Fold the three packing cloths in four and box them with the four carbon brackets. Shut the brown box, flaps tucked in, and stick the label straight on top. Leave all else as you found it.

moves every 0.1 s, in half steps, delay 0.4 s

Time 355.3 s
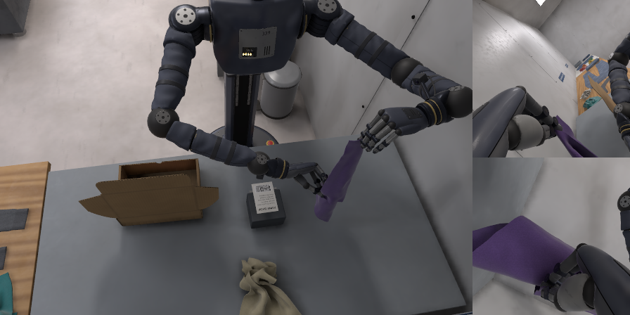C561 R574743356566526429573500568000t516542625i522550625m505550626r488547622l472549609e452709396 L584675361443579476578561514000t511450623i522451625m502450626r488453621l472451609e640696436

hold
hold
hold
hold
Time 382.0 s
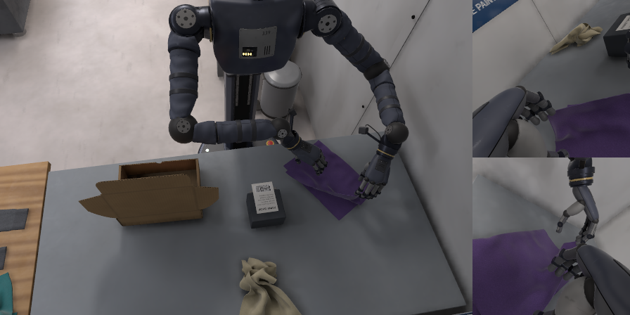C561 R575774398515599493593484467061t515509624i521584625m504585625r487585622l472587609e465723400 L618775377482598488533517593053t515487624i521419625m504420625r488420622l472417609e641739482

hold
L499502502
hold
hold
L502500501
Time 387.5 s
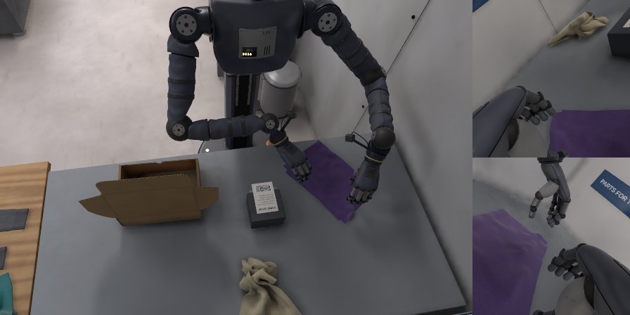C561 R566782394522594476565467431061t515509624i521584625m504585625r487585622l472587609e458745416 L610776373486599493525510596053t515487624i521419625m504420625r488420622l472417609e637742475

R497510501 L508502553503472512500
R497508501 L505502554505472513500
R500508500 L507504555505472513500
R500510500 L507504555503472512500
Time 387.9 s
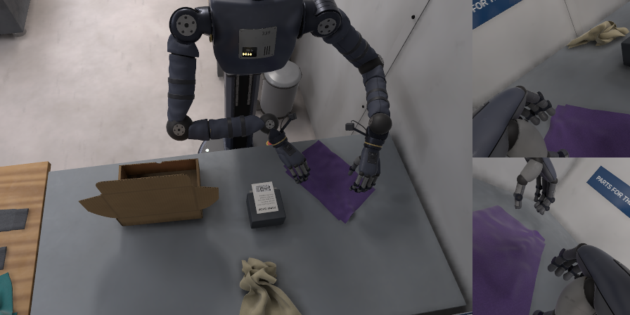C561 R565784394522594474562466429061t515509624i521584625m504585625r487585622l472587609e458746417 L612775383478596483505518598053t515487624i521419625m504420625r488420622l472417609e639742491

R500510500 L507504555503474512500
R498510499 L507504550503476512500
R500508500 L506502543502478510500
R500506500 L504502533503482508500
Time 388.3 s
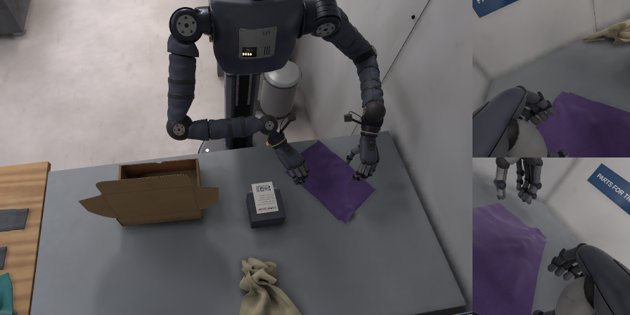C561 R565785394522594474562466429061t515509624i521584625m504585625r487585622l472587609e458747418 L614775394472594480482515597053t515487624i521419625m504420625r488420622l472417609e636744505

L502502523502488505500
hold
L501502503
hold
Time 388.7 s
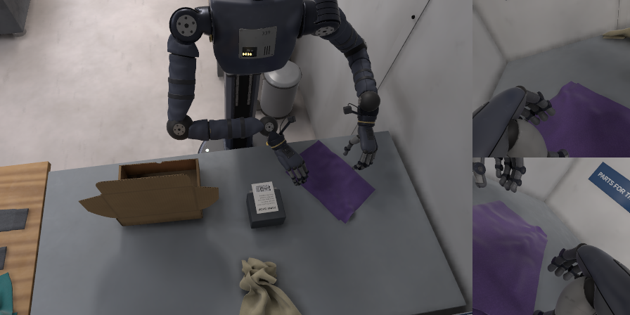C561 R565787394522594474562466429061t515509624i521584625m504585625r487585622l472587609e458748419 L615776403469592476466513593053t515487624i521419625m504420625r488420622l472417609e629746517

L500500500
hold
hold
L498498499
hold
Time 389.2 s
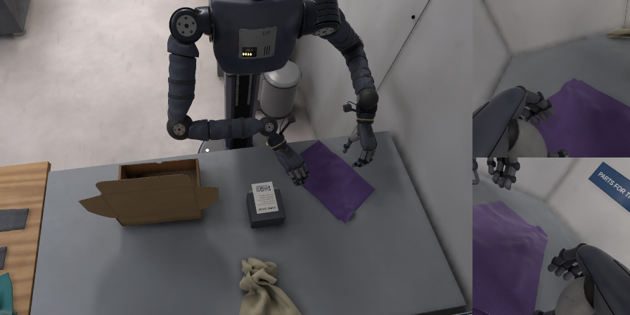C561 R565788394522594474562466429061t515509624i521584625m504585625r487585622l472587609e458748419 L615776406468591475461511591053t515487624i521419625m504420625r488420622l472417609e626746520

L498500499
L498500499
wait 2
R499508502
R499514502
R499516502
R498514499
hold
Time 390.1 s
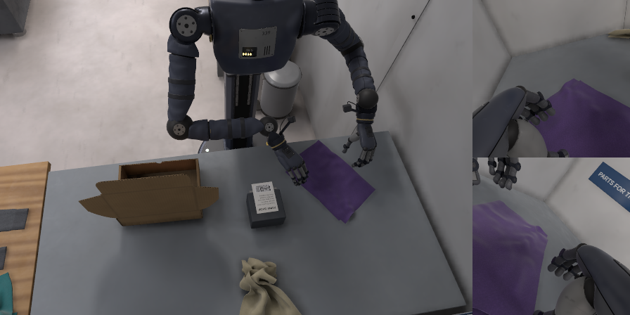C561 R565788394522594474562466429061t515509624i521584625m504585625r487585622l472587609e458748419 L615776406468591475461511591053t515487624i521419625m504420625r488420622l472417609e626746520

hold
R500500500
hold
hold
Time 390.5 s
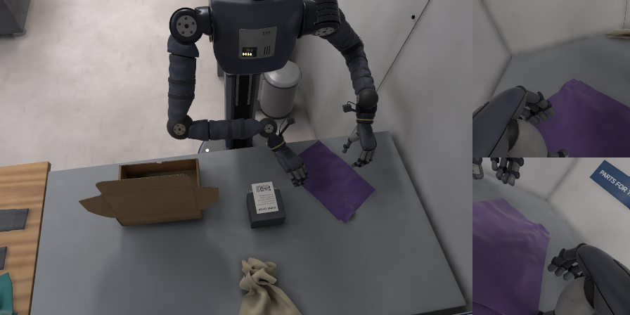C561 R565791394522594474562466429061t515509624i521584625m504585625r487585622l472587609e458749420 L615776406468591475461511591053t515487624i521419625m504420625r488420622l472417609e626746520

R500502500
hold
R500504500
R501504498
R501504498
R500506500
R498504504
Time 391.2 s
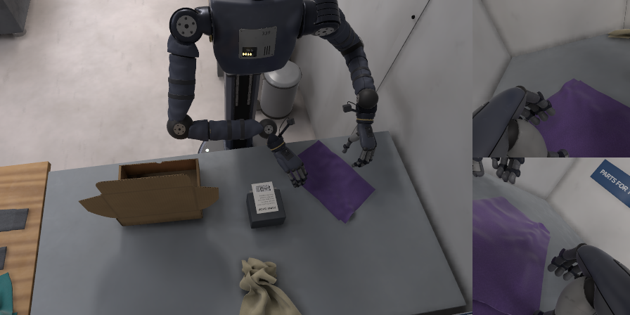C561 R565791394522594474562466429061t515509624i521584625m504585625r487585622l472587609e458749421 L615776406468591475461511591053t515487624i521419625m504420625r488420622l472417609e626746520

R495504506
R494506508
R494506508
R493506510
R493506510t500496501
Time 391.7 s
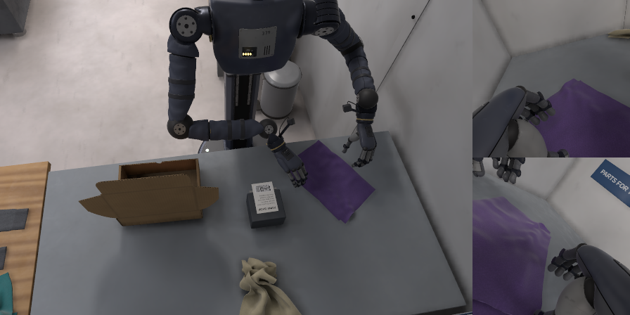C561 R565792394522594474562466429060t515510624i521584625m504585625r487585622l472587609e458749421 L615776406468591475461511591053t515487624i521419625m504420625r488420622l472417609e626746520

R494506508t500495501
R494508508
R493508510t501493500
R493510510t501492500
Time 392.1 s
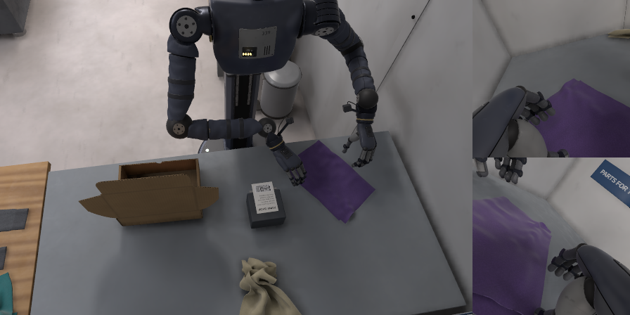C561 R564792396522594474562466429057t515512624i521584625m504585625r487585622l472587609e457750422 L615776406468591475461511591053t515487624i521419625m504420625r488420622l472417609e626746520

R493510510t501491500
R493510510t501490500
Rt501489499
hold
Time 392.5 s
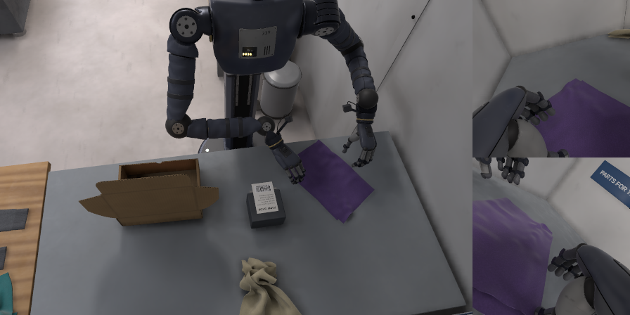C561 R563792398522594474562466429056t514514625i521584625m504585625r487585622l472587609e456750422 L615776406468591475461511591053t515487624i521419625m504420625r488420622l472417609e626746520

Rt501488499
hold
R500500500t501489500
R497496501
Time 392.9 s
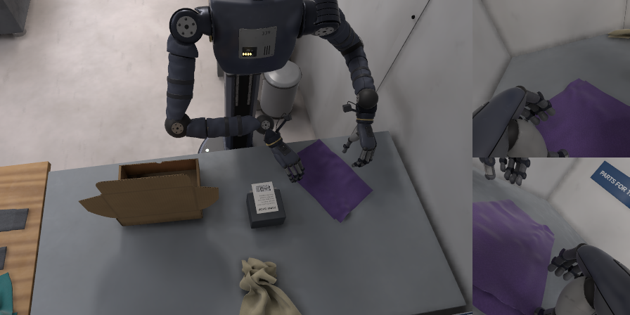C561 R562792399522594474562466429057t515512625i521584625m504585625r487585622l472587609e455751423 L615776406468591475461511591053t515487624i521419625m504420625r488420622l472417609e626746520

R497492501t501492500
R501480498t501497500
R507466495t500502500
R520470487505500504500t499507500
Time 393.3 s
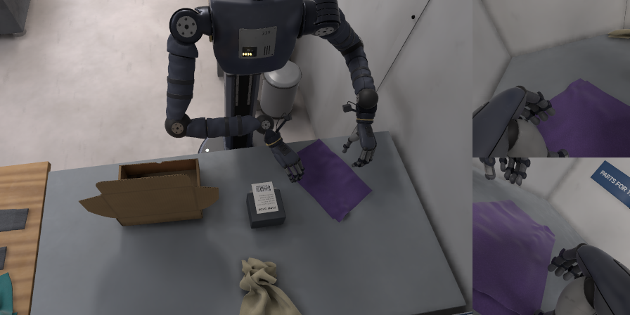C561 R562792399522594474562466429060t515510624i521584625m504585625r487585622l472587609e455751423 L615776406468591475461511591053t515487624i521419625m504420625r488420622l472417609e626746520

R532480480513500511500t499508500
R544488473517502515500
R552490467517502515500e571470468
R554492466517502515500e573466469
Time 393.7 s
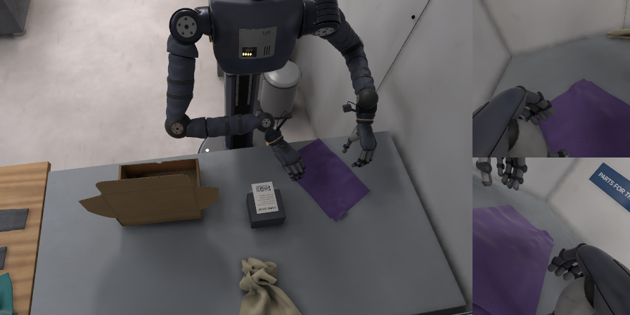C561 R563787399522594474562466429068t516501624i521584625m504585625r487585622l472587609e456750422 L615776406468591475461511591053t515487624i521419625m504420625r488420622l472417609e626746520

R552492467517502515500
R546494469516502512500
R541494475514502511500e558462482
R529496481511500510500e545460482
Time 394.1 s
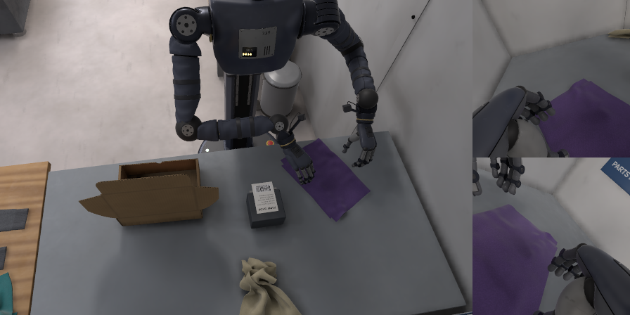C561 R571785394513598484564480426061t515508624i521584625m504585625r487585622l472587609e468745416 L615776406468591475461511591053t515487624i521419625m504420625r488420622l472417609e626746520

R520496486506500505500e531468486
R511498492e514484494
hold
R497500501500500500500
